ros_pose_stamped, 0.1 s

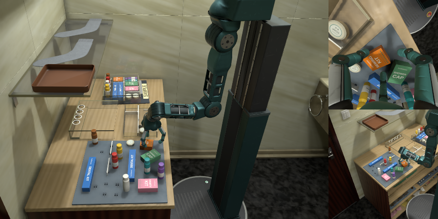R 358 -47 57, 1 0 -100, -19 98 0, 76, tips 0 -46 153, 40 23 153, -40 23 153. Base. Camera 592 1033 1014, -22 -79 -57, -97 24 4
pose: {position: {x: 0.3577, y: -0.0468, z: 0.0572}, orientation: {x: -0.094, y: 0.996, z: -0.002, w: 0.003}}
gripper: {position: 0.0760}
thumb: {thumb_x: 0.0000, thumb_y: -0.0460, thumb_z: 0.1526}
index: {index_x: 0.0403, index_y: 0.0233, index_z: 0.1530}
middle: {middle_x: -0.0402, middle_y: 0.0232, middle_z: 0.1528}
base: {forward: 0.0000, left: 0.0000, turn_left: 0.000}

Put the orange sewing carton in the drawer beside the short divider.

pose: {position: {x: 0.3577, y: -0.0468, z: 0.0412}, orientation: {x: -0.094, y: 0.996, z: -0.002, w: 0.003}}
gripper: {position: 0.0758}
thumb: {thumb_x: 0.0000, thumb_y: -0.0457, thumb_z: 0.1526}
index: {index_x: 0.0397, index_y: 0.0235, index_z: 0.1530}
middle: {middle_x: -0.0396, middle_y: 0.0235, middle_z: 0.1528}
